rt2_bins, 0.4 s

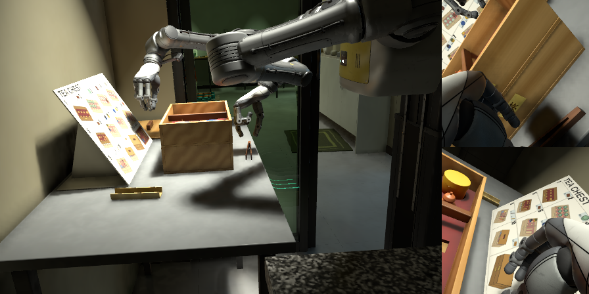R 724 -239 153, 3 9 -100, 34 93 9, 19, tips 16 33 134, 26 68 136, 7 68 135, -11 43 71. L 402 -131 69, 3 26 -96, -99 11 0, 16, tips 15 -28 134, 16 -73 136, 6 -47 80, -11 -43 71. Base. Camera 489 986 372, 0 -95 -30, -100 1 -5

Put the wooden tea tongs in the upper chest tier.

0 128 128 128 128 128 128 207 128 128 128 128 128 128 128 128 128 128 128 128 128 128 121 128 128 129 216 128 128 128 128 128 128 128 128 128 128 128 128 128 128 128
